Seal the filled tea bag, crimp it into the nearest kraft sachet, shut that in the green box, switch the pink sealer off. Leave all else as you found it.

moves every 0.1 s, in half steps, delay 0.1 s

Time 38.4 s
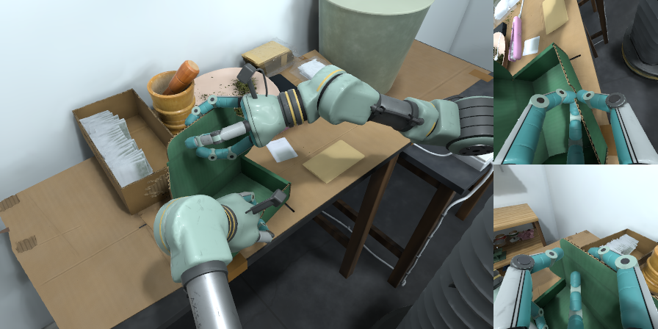C546 R478609368405527488503551586044t500470647i526515647m474514647e601613378 L501646351535575557577511437000t500510643i506496642m494496642e510608254

R508502500530492505500
R510502501536490504500 Lt500489494i488507492m512507492
R510502501538488505500 Lm512507493
R510504501540488506500 Lt500490495i489507493m511507493
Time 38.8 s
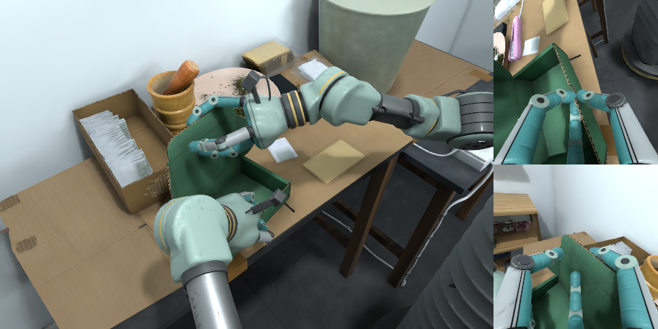C546 R479609368405527488498534594044t500470647i526515647m474514647e602612381 L501646351535575557577511437000t500510644i506496642m494496642e510608254

R511504499540488506500
R513504500540488506500m500501500 Lt500491496i490506494m510506494
R515504500540488506500 Lm509506494
R515502500540488506500i499498499m500503500e507484527 Lt500492496i491506495m508506495
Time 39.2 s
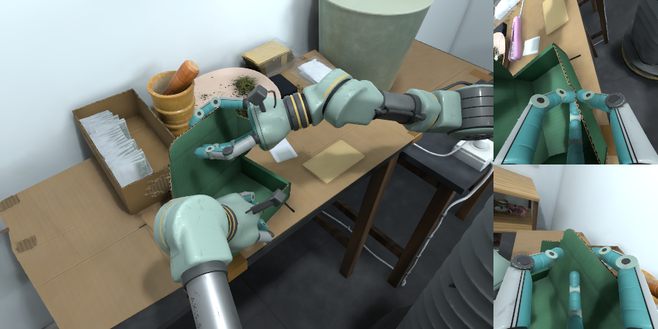C546 R480611368405527487489509599044t500470647i527517647m474512646e604611385 L501646351535575557577511437000t500510644i506496643m495496643e510608254

R513502500540490506500m500504500e507482527 Lt500493496i492505495m507505495
R513502500540490506500m499506501e505482524 Lt500494497i493505496m506505496
R513504500540488506500i498496499m499507501 Li494504496m505504496
R513504500540488506500i498495499 Lt500495497i495504497m505504497
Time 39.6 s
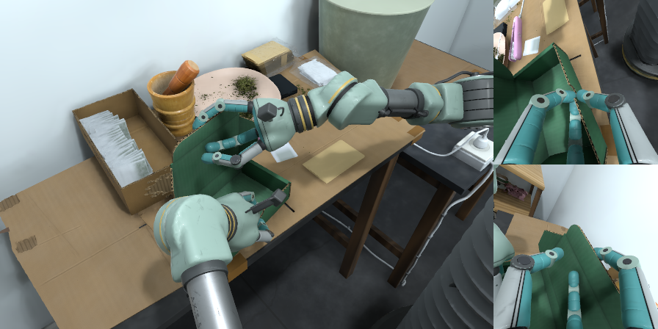C546 R482612368405527488483484597044t500470647i527518647m475510646e606609390 L501646352535575557577511438001t500510644i506496643m494496643e510608254

R513506500542488506500i498494499m498509502 L502500499m504504497
R513510500542488506500i498492498 Li495503497
R513512500542488506500i497491498m497512502
R513516498534490504500i496490498m495513503 Lt500494497i494504496m505504497
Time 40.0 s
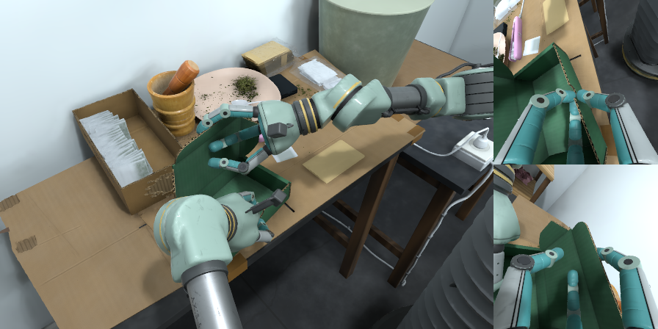C546 R484613368405527487477461589044t500470647i528520647m476507645e607607394 L501646352535575557577511438001t500510644i507495643m494496643e510608254

R514522496524494503500i495489497m494515503 Li493505496m506505497
R512528493504500499500i494487497m493516503 Lt500493497
R511530491484506497500i493486497m492517504
R507528490470510495500i491485497m490516504 Lt500494497
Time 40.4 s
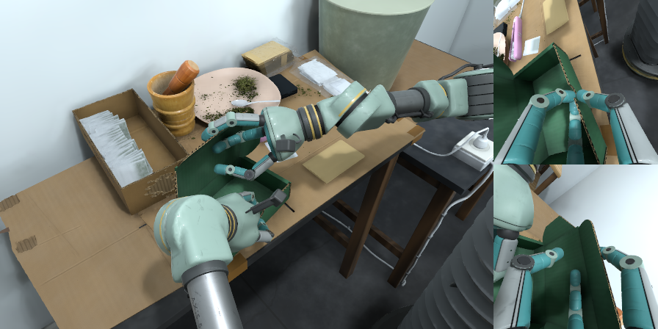C546 R486616366404527487475451584045t500470647i531521647m480512644e609607395 L501646352535575557577511438001t500510644i507495643m494495643e510608255

R503526488462510493500i489484496m487515504 Lt500495497i494504497m504504497
R501524490461510493500i487484495m487513503 Lt500496498i496503498m503503498
R500522492461512493500i485485495m487512503 Lm502503498
R500520492464510494500i482486494m488511503 Lt500496498i497503498
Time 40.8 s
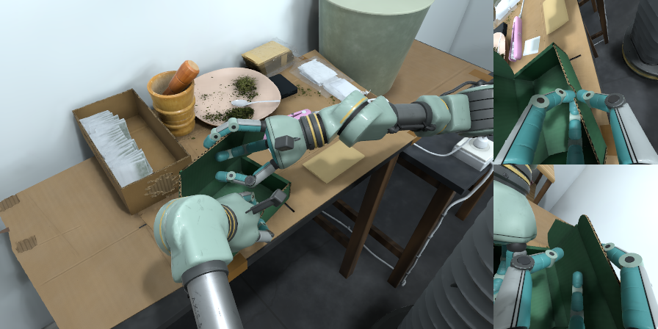C546 R487619364404527487480472594049t500470647i534515648m476517646e610614390 L501646352535575557577511438002t500510644i507495644m494495643e510608255

R499516496470508495500i482487494m490510503 Lm501503499
R499512498480506496500i483489493m493508502e499506489 Lt500497498i497502498
R500512500i483490494
R499512502498500499500i482494494m498505501
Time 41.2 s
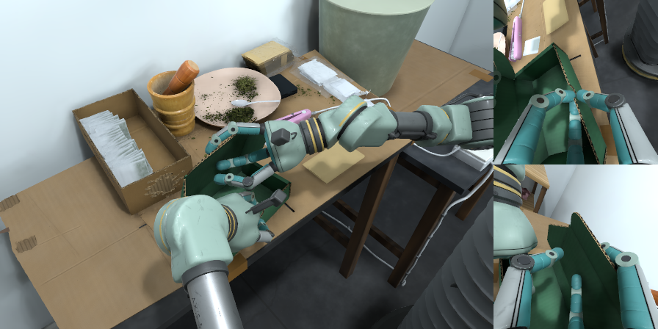C546 R487620363404527488484488598050t500470647i530509646m468520648e610617385 L501646351535575557577511438002t500510644i507495644m494495644e510608255

R501510504508498500500i482496495m499504501 Lt500496498i496503498m503504498
R500506506518494501500i482497495m501503501 Lt500495497i495504497m504505497
R500502508529492502500i482497495m502503500 Lt500494497
R501496511534490504500m504504500 Li494504497m504505497
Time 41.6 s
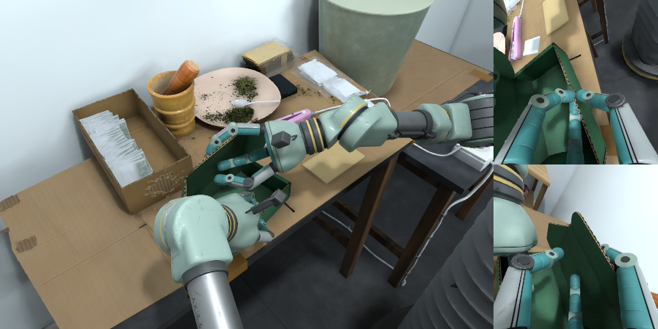C546 R487620363405527488482482597048t500470647i527511646m467516648e610617386 L501646352535575557577511438002t500510644i507495644m494495643e510608255

R500492513538488505500i484496495m506506500
R500482515534490506500m507506500
R495468517524492505500m509508500
R492462514508498502500i488492495m511511500
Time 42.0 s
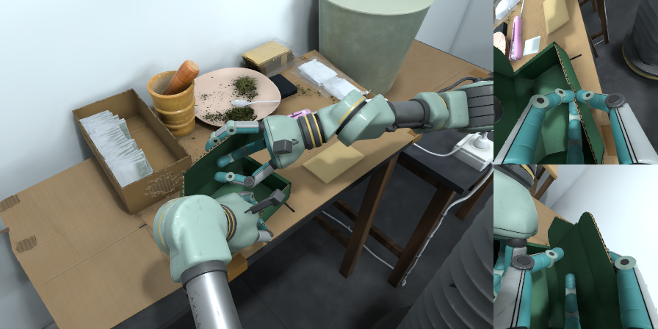C546 R486619365405528488477462590047t500470647i523516646m465508647e610612391 L501646352535574557577511438002t500510644i507495644m494495643e510608255

R490464512487504500500i490492496m511513501
R492466506473508498500i490491496m512516501
R498466501467510499500i491491496m512517500 Lt500496499i495504498m502506498
R509464492473508500500i492492496m511518500e498504493 Li495503498
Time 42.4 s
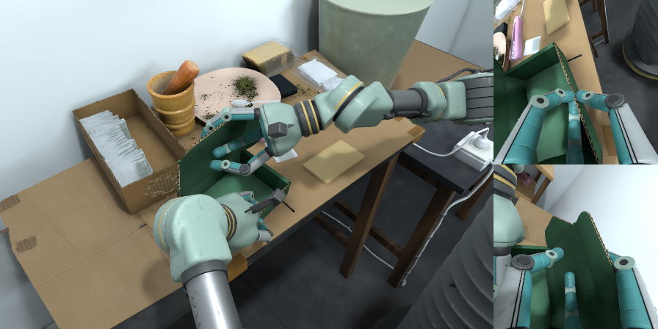C546 R485613367405529488479470593043t500470647i522515646m469506646e608609392 L501646352535574557577512438002t500509643i507495644m495494644e510608255

R526462483i493492497m511518500 Lt500496498
R535464481i494492497m510517500 Lt500496498i497503498m500505499
R534470483i496492497m511517499 Lt500498499i498502499m498504500
R524478488m511517498 Lt500499500i500501500m497504501
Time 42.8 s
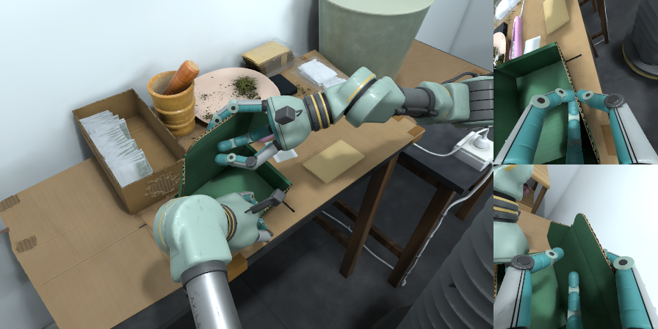C546 R489608364405529488481479596041t500470647i521515646m472512647e608610392 L501646352535574557577512438002t500510644i507495644m495493644e510608254

Ri498493497m511517498 Lt500500501m496504501
Li501500500m495503501
Ri498492498m509516499 Lt500501500i501499501m495503502
Ri498491498m508515499 Lm496502502
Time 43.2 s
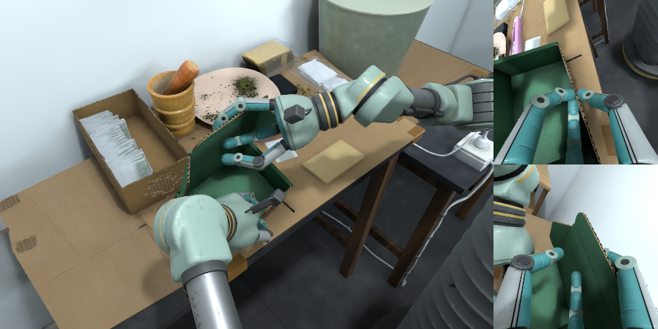C546 R491607363405528487481480596042t500470647i523516646m476515646e610612392 L501646352535574557577512438005t500511646i509495645m495492644e510608254

Ri498491498m507515499
Ri498491498 L502496499500500500500i501500500m496502501
Ri498491498m506515499
Ri499491498
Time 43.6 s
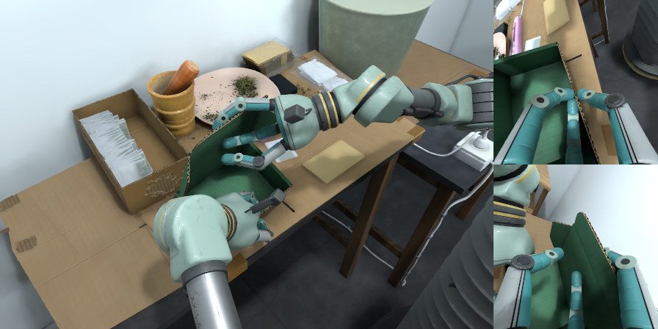C546 R491607363405528487481480596042t500470647i524515646m476516646e610612392 L501646352535574557577512438007t500512646i510494646m494491645e510608254

Rm505514499
Rm504514499
Lt500501501m497502501
Rm503514500 Li501499500m496502501
R501492502499500502500i498492499 Lt500504501i503498501m494500501
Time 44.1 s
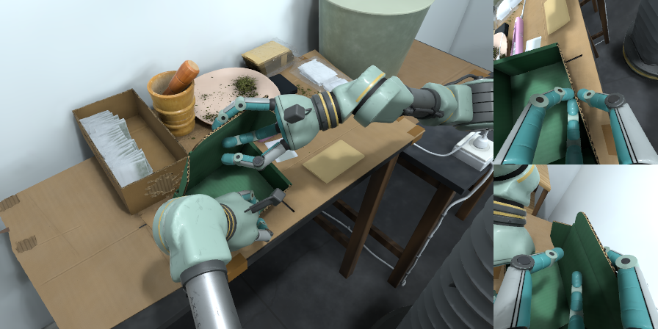C546 R491607363405528487481480596043t500470647i525515646m476516646e610612392 L501646352535574557577512438008t500512646i510494646m493490645e510608254

R498492501493502502500m502513501 Lt500505500i505497501m493500501
R495492503485502500500 Lt500504500m493500501
R491492503479504500500i498493498m502512500 Lm492501502
R488492505475504499500m502511500 Lm492502502
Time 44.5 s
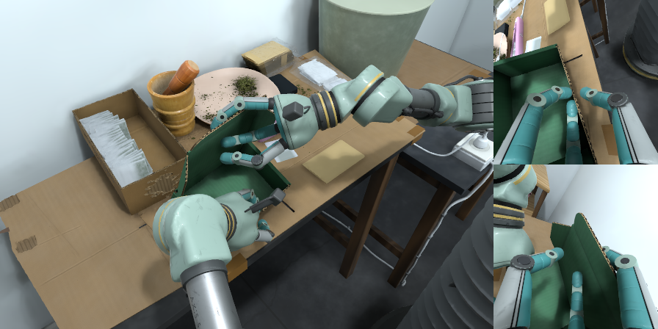C546 R490606363405528487482484597044t500470647i526514647m476517647e609612391 L501646352535574557577512438017t500517646i514492647m491488645e510608254

R486492504473506500500m502510500 L504500499m493503502
R486492504471506500500i498496499 Lm493504501
R488494505471506500500i497497498m503507499 Lm494505501
R488494505471506500500m504506499 Lm494506501
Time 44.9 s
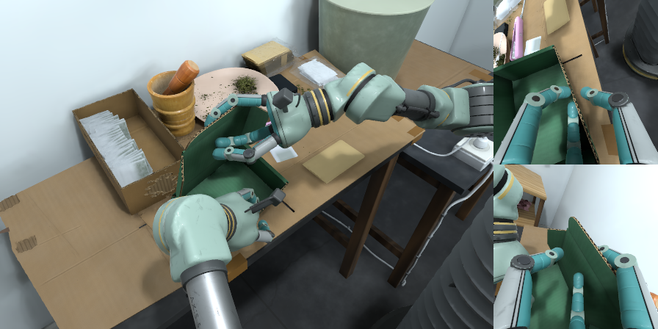C546 R487606364405527485485501599046t500470647i527512646m474521647e608613388 L501646352535574557577512438020t500517647i515491647m486487646e510608254

R489494503471506500500i497499499m506504499 Lm494507501
R488494505471506498500m505500499 Lm494507501
R486496504471506498500i498500500m506499499 Lm496506500
R486496504471508498500i499501500m505497499
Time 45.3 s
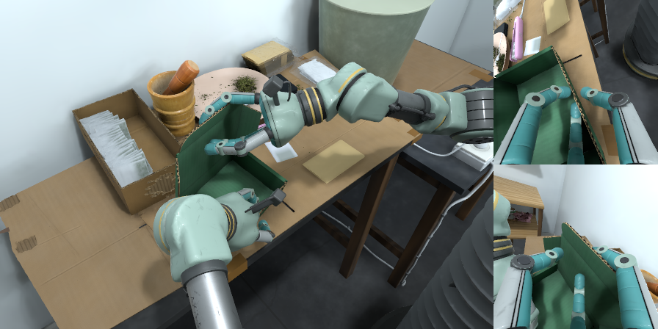C546 R484605365405525484489520597046t500470647i525511646m474524647e606613385 L501646352535574557577512438021t500517647i515491647m482492647e510608255

R489500503471508498500i501503501m499493500 Lm503498500
R489498503471508498500i502504501m497493500 Lm504496500
R486504506472508496500m497495500 Lm504497500
R485506510473508494500
